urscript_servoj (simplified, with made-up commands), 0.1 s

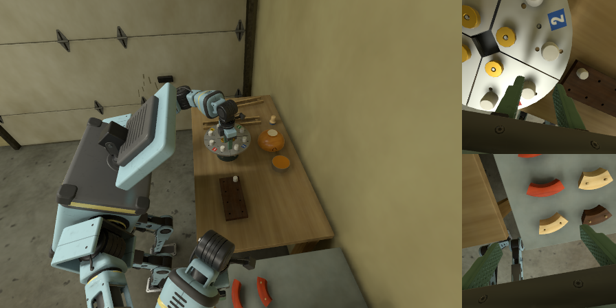R joints 139 70 -80 115 -73 111 -132, 420 -362 1026, 1 0 -100, 0 -100 0, 110. L joints 130 44 -82 98 98 -103 -110, 527 232 973, 0 0 -100, 25 -97 0, 41. Torso joints 336. Base. Camera 429 -549 1769, 10 66 -74, 99 -15 0
right: servoj([2.4321, 1.2256, -1.3974, 2.0035, -1.2734, 1.9318, -2.2992])
right: rq_move(0)
left: servoj([2.2667, 0.7668, -1.4249, 1.7138, 1.7048, -1.7938, -1.9232])
left: rq_move(159)
set_torso([0.336])
set_base([0.000, 0.000, 0.0000])

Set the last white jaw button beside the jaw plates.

right: servoj([2.4373, 1.2241, -1.3940, 2.0009, -1.2698, 1.9364, -2.2985])
left: servoj([2.2847, 0.6368, -1.4456, 1.6551, 1.7162, -1.7699, -1.8068])
set_torso([0.333])
set_base([0.000, 0.000, -0.0001])
